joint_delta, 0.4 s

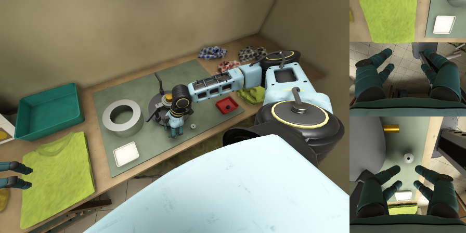R joints 66 65 -97 126 73 -61 -111, 333 -167 94, -4 25 -97, -99 12 7, 28, tips 19 -22 130, 19 22 130, -19 21 130, -19 -20 130. L joints 98 84 -84 132 -79 98 -48, 347 294 313, 0 -3 -100, -11 -99 3, 62, tips 19 39 131, 19 -39 131, -19 -39 131, -19 39 131. Torso joints 780. Base. Head -34 59. Camera 109 -37 664, 43 -29 -86, -56 -83 0

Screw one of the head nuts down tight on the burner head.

R465478484471464538504508t500495501i500504502m500506501r500494501 L500501500501500500500501t500500500i500500500m500500500r500500500 B500500500
